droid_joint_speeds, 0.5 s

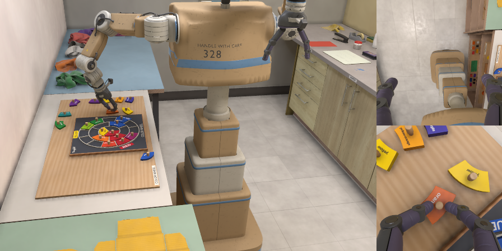R joints 92 142 -146 88 -59 -4 -9, -241 -492 36, -31 28 -91, 67 74 0, 17, tips 0 -17 145, 0 16 146. L joints 157 -8 -146 75 -37 79 -92, 394 109 508, 0 0 -100, 0 -100 0, 126, tips 0 75 146, 0 -74 147. Torso joints 554. Base. Camera 1491 -442 897, -85 18 -49, 19 98 3

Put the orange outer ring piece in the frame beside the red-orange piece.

[-0.06, 0.02, 0.07, 0.06, -0.03, 0.00, 0.01, 0.94, 0.000, 0.007, 0.000, 0.000, -0.004, 0.000, 0.00, 0.00, 0.00, 0.00, 0.00, 0.00, 0.00, 0.00, 0.000, 0.000, 0.000, 0.000, 0.000, 0.000, 0.000, 0.000, 0.000, 0.000]
